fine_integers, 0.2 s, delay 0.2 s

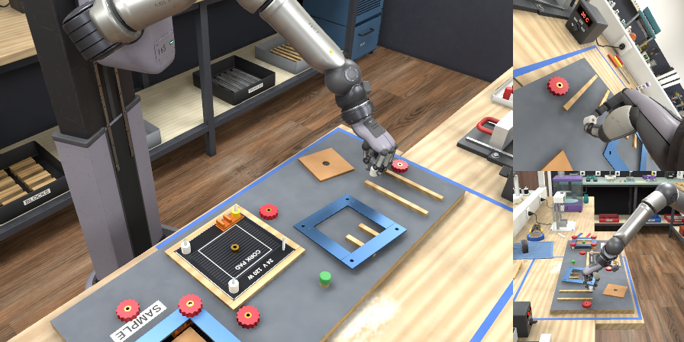R 644 -100 53, 0 0 -100, 91 -41 0, 4, tips 12 25 104, 13 47 105, 5 37 53, -8 35 48. Camera 690 -921 660, -28 74 -61, 94 35 0
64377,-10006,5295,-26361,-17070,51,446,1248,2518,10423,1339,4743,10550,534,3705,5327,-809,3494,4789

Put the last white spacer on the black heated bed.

59831,-20154,7898,-26352,-17064,65,0,1448,3718,10123,1530,3572,10153,534,3806,5231,-909,3592,4692
